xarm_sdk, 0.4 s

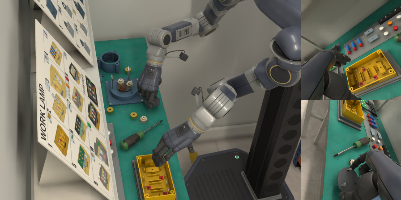R 391 -107 824, 0 -1 -100, 54 84 -1, 36, tips 15 12 125, 15 81 125, 7 45 63, -10 43 56, -22 42 51. L 426 247 939, 0 0 -100, -100 0 0, 96, tips 15 12 123, 21 -106 124, 4 -106 125, -13 -107 122, -28 -104 102. Base. Camera 794 1168 2146, -21 -68 -70, -96 27 3
right.set_servo_cartesian([390.8, -106.6, 823.8, -179.7, 0.1, 147.2])
right.set_gripper_position(322)
right.move_thumb(14.9, 11.7, 124.6)
right.move_index(15.2, 81.1, 125.4)
right.move_middle(6.5, 45.1, 62.9)
right.move_ring(-10.0, 42.8, 55.9)
right.move_little(-21.7, 41.5, 50.9)
left.set_servo_cartesian([425.7, 247.1, 939.0, 180.0, -0.1, -90.0])
left.set_gripper_position(850)
left.move_thumb(15.1, 12.0, 123.1)
left.move_index(21.1, -105.7, 124.2)
left.move_middle(4.0, -106.2, 125.3)
left.move_ring(-12.5, -106.9, 121.5)
left.move_little(-28.1, -104.4, 102.2)
base.move(0.0, 0.0, 0.0)

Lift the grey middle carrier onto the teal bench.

right.set_servo_cartesian([390.8, -107.4, 814.8, -179.7, 0.1, 147.2])
right.set_gripper_position(187)
right.move_thumb(16.0, 23.2, 123.6)
right.move_index(16.1, 70.1, 124.5)
right.move_middle(6.5, 44.3, 63.4)
right.move_ring(-10.1, 43.0, 55.7)
right.move_little(-21.3, 41.5, 50.9)
left.set_servo_cartesian([425.6, 247.0, 939.1, 180.0, -0.1, -90.0])
base.move(0.1, 0.0, 0.0)
